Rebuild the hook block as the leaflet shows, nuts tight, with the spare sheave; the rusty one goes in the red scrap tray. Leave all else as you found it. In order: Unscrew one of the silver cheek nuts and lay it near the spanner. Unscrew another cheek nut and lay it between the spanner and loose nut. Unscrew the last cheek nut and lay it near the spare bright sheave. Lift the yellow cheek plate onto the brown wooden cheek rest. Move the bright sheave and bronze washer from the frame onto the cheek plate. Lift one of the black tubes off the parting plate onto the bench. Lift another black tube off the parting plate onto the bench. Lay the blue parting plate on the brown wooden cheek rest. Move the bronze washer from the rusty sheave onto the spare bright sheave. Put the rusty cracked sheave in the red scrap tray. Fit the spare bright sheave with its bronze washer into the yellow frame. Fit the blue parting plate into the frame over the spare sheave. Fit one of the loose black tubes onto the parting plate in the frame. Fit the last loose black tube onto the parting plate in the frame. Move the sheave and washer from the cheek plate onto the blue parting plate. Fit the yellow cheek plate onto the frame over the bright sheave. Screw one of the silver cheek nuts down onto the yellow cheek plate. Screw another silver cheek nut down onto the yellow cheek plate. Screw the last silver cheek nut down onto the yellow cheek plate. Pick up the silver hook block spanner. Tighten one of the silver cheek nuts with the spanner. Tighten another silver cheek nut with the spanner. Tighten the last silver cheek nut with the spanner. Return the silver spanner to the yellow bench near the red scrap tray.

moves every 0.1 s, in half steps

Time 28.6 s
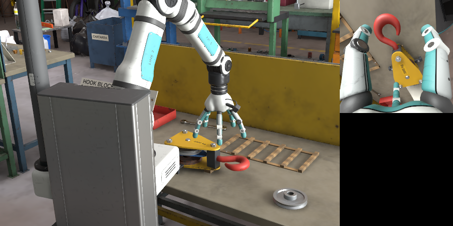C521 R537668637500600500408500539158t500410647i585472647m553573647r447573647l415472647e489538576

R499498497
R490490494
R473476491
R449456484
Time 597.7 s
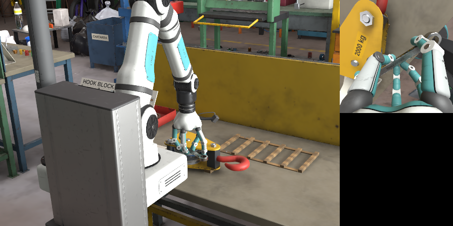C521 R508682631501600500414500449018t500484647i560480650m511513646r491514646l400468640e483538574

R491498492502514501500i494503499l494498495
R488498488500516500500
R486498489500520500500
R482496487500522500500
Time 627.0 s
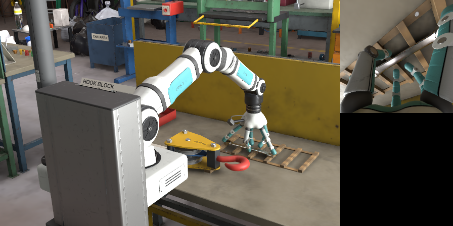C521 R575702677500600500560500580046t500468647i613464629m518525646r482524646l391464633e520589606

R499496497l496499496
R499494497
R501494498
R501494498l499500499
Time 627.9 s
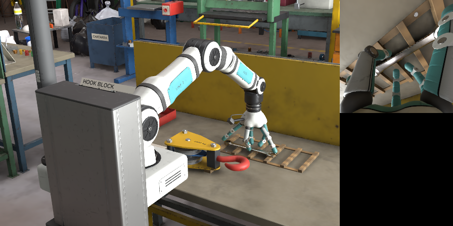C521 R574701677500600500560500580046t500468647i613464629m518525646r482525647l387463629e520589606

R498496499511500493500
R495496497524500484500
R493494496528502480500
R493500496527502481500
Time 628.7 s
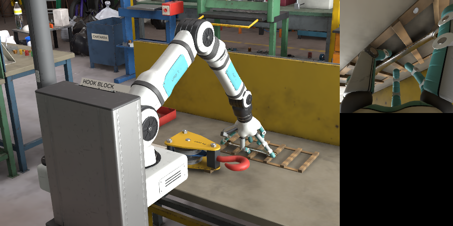C521 R573701677526591533555458572046t500468647i613464629m518525646r482525647l387463629e514572600

R500500500516500489500
R503500502
R507500504
R507500504
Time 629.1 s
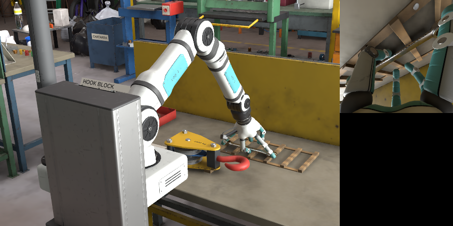C521 R574702678529588537554453570046t500468647i613464629m518525646r482525647l387463629e514571600

R505498503
R504496505
R502494504t500501499
R502492501
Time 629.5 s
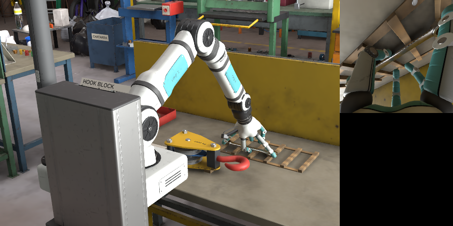C521 R575701680528588537554453570046t500468647i613464629m518525646r482525647l387463629e514572600

R503488499
R503486502
R505486503t500501500
R505486503
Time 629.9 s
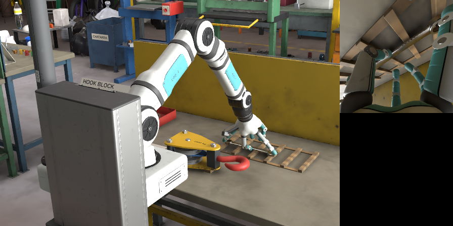C521 R576699680528588537554453570045t500469646i613464629m518525646r482525647l387463629e514571600

R506486506
R506486506
R508488507
R509488508
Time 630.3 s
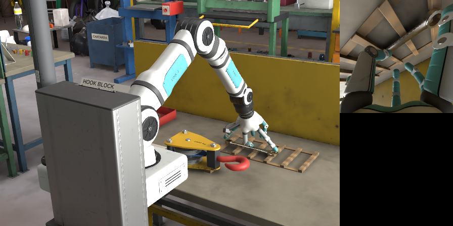C521 R577696682528588537554453570045t500469646i613464629m518525646r482525647l387463629e514571600

R508490510
R508492510
R508494510
R510494511
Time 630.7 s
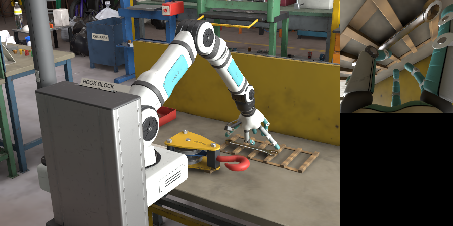C521 R579695685528588537554453570045t500469646i613464629m518525646r482525647l387463629e514572600

R510496511
R510496511
R509498508
R509496508
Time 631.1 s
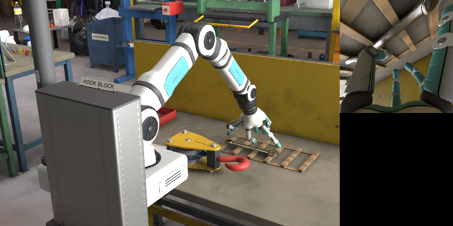C521 R581695687528588537554453570045t500469646i613464629m518525646r482525647l387463629e515575601

R508496507499500502500
R506494506495500504500
R503496502492500505500
R502496501492500505500
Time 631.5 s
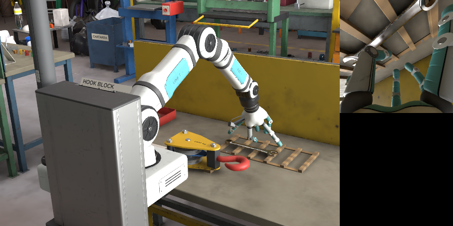C521 R582695689526591534555458572045t500469646i613464629m518525646r482525647l387463629e516577602

R500496500495500504500
hold
hold
hold
R491500488504500498500
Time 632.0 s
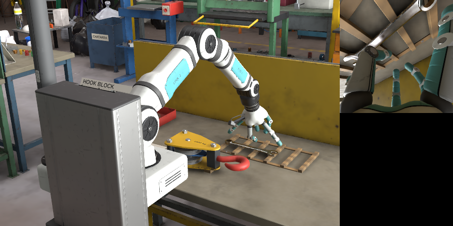C521 R582694689525591532556459572045t500469646i613464629m518525646r482525647l387463629e516578603

R481500477508500495500
R475500468510500492500
R472502465510500492500
R474506466509500493500
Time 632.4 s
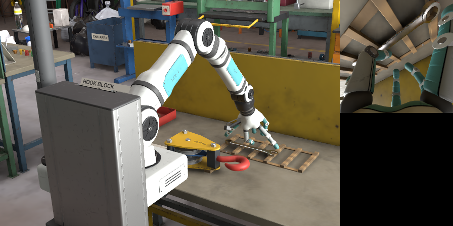C521 R577695683529588538554452569045t500469646i613464629m518525646r482525647l387463629e514571600

R479510469508500495500
R484516476505500496500
R489520484
R495520492
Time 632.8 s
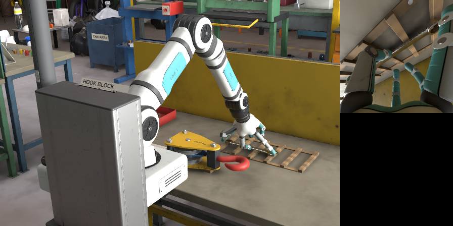C521 R574698679532585541552448568045t500469646i613464629m518525646r482525647l387463629e513569599

R499520497
R503514502
R504510505
R506504506
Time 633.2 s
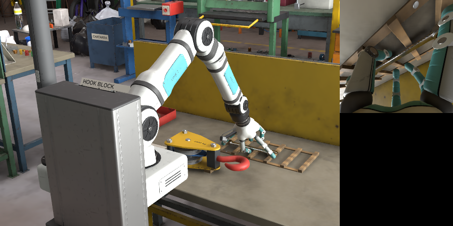C521 R574702679532586541552448568045t500469646i613464629m518525646r482525647l387463629e514572600

R508500507
R508498507t500499500
R506498506
R504498505
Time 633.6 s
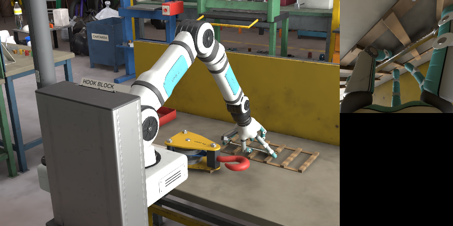C521 R576702681532586541552448568045t500469646i613464629m518525646r482525647l387463629e514573601

R503500502t500499501
hold
hold
hold
R503496499
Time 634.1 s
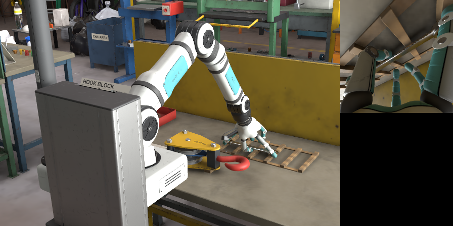C521 R576702682532586541552448568045t500470646i613464629m518525646r482525647l387463629e515574601

R502494501
R502492501
R502490501
R503488502
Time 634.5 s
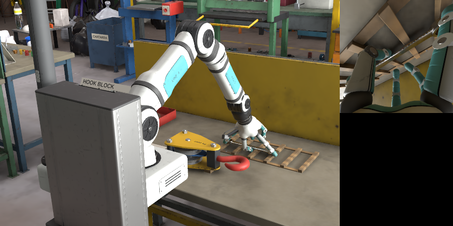C521 R577701682532586541552448568046t500467647i613464629m518525646r482525647l387463629e514573601

R503488502
R503488502t500502499
R503488502
R505488503
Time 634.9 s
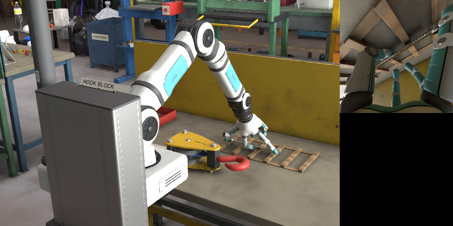C521 R577699683532586541552448568046t500468647i613464629m518525646r482525647l387463629e514573601

R507488504t500502499
R506488506
R506490506
R507490509t500499500
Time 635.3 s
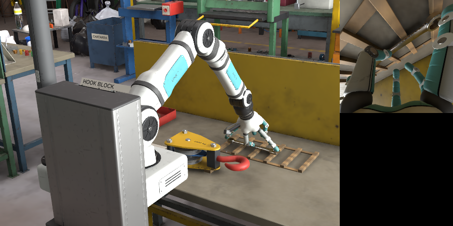C521 R579697685532586541552448568045t500470646i613464629m518525646r482525647l387463629e514573601

R509492508
R508494510
R508494510
R508496510
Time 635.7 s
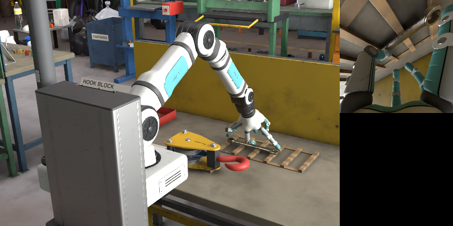C521 R581696688532586541552448568046t500469646i613464629m518525646r482525647l387463629e515574601

R510496511
R511496509
R511496509
R508496510
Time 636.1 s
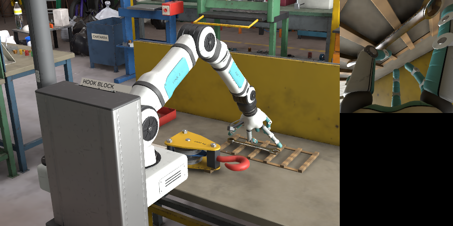C521 R583696690532586541552448568046t500469646i613464629m518525646r482525647l387463629e516576602

R507496509
R506494506
R503494502
R501494498
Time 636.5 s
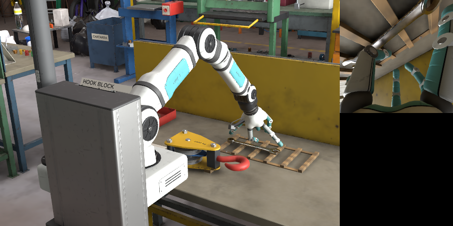C521 R584695692532586541552448568046t500469646i613464629m518525646r482525647l387463629e516577603

hold
hold
hold
R496498491490496508500t500503500m498497500r502497500
R491498483478492517500t500504500m497496500r503496500
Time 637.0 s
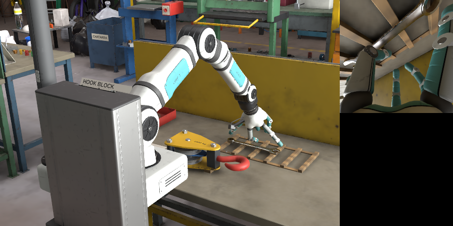C521 R583695691529587539553451570045t500469646i613464629m518524647r482524647l387463629e516577603

R489500479473494521500t500504500r503496500
R488502477473498521500t500504500m497496500r503496500
R488504477472498520500t500504500m497496500r503496500
R487504478469498521500t500504500m498497500
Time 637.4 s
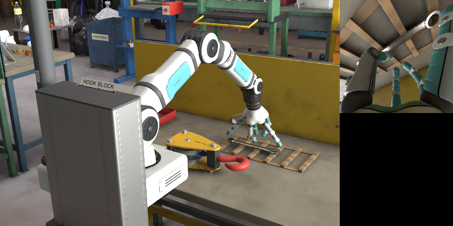C521 R580696686514597521556475579033t500474646i613464629m514520647r486519647l387463629e518582604

R490508482469500521500t500502499m499498499r502498499
R493508484473500519500t500507497i496501503m496494497r504494497l503501503
R496508488482500515500t500500501i500499500m500499500r501500500l500500501
R500508493490500508500t500504499i499500501m498497499r502497499l502500502
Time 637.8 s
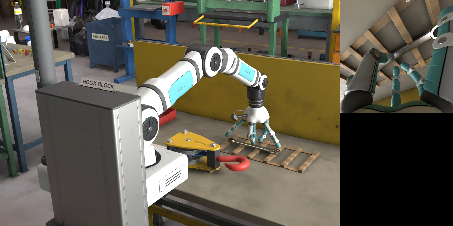C521 R578698683501600502558498582023t500480645i611464631m511515645r489515645l388464630e521594607

R500512496t500507497i495502504m496495497r504494497l505502504
R499516497t500499501i501500499m501502501r498502501l499500499
R499516497
R498512496l493498493
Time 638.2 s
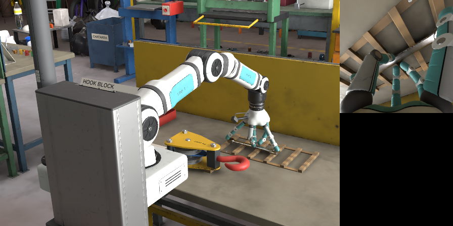C521 R578702683499600500558500582023t500480646i611464630m511516645r489515645l391465633e521598608

R495504492l496499496
R491500488l496499496
R488496481l498499498
R481498473
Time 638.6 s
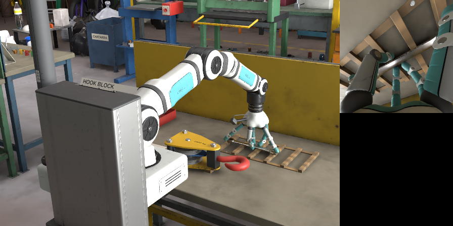C521 R577703681500600500558500582028t500478647i613463629m513518647r487518647l390464632e521595608

R478498466l496499496
R476498462l497499497
R474498461
R473498463l497499497
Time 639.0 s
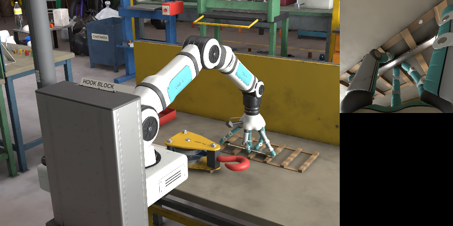C521 R572703673500600501558500582028t500478647i613463629m513518647r487518647l389464631e519585605

R475498464
R477498468
R483498474
R486498480
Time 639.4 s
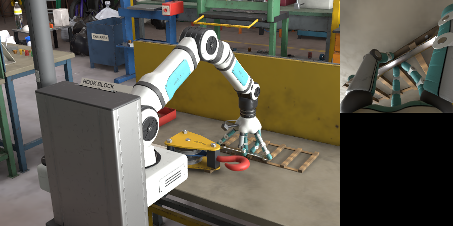C521 R567702667500600500558500582028t500478647i613463629m513518647r487518647l388464630e517578602

R490498485
R495498490
R497498493
hold
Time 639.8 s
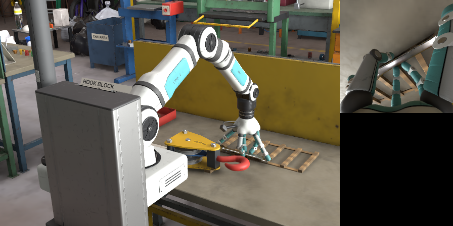C521 R566702665500600500558500582028t500478647i613463629m513518647r487518647l388464630e516576602

hold
R503498502500502500500
R508498507
R508498510
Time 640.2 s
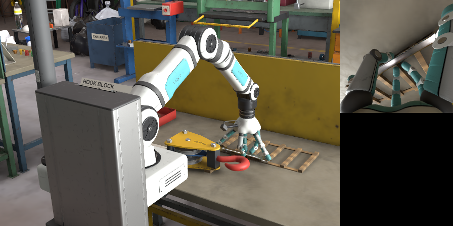C521 R566702666500600500558500581028t500478647i613463629m513518647r487518647l388464630e517577602

R508498510
R507498509
R506500506
R505498503
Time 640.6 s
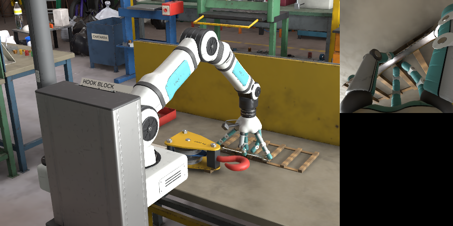C521 R568703668500600500558500581029t500477647i613463629m513518647r487518647l388464630e517580603

Rt500501499
R498492496
R497488493
hold
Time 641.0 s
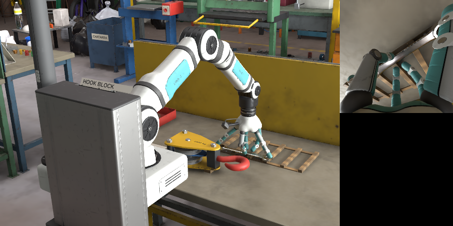C521 R568701668500600500558500581028t500478646i613463629m513518647r487518647l388464630e517579602

hold
Rt500500501
R499498497
R499496497
R499490497e499494502
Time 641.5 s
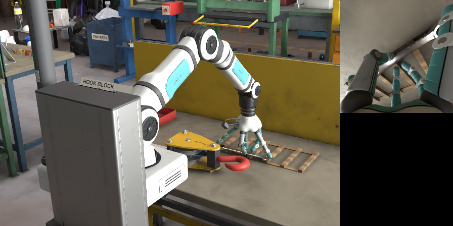C521 R568701668500600500558500581028t500478647i613463629m513518647r487518647l388464630e517578602

R499476497e501482503
R501462498e499468502
R501450498e499460502
R499446497e497456501
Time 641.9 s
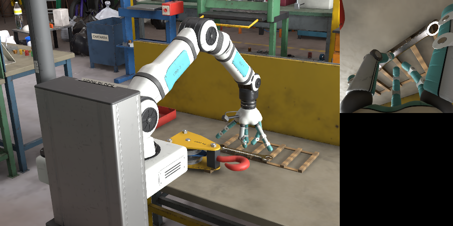C521 R568692668500600500558500581028t500478647i613463629m513518647r487518647l388464630e517571602

R499452497e499460502
R499458497e501464503
R501460498e501466503
R501462498e501466503
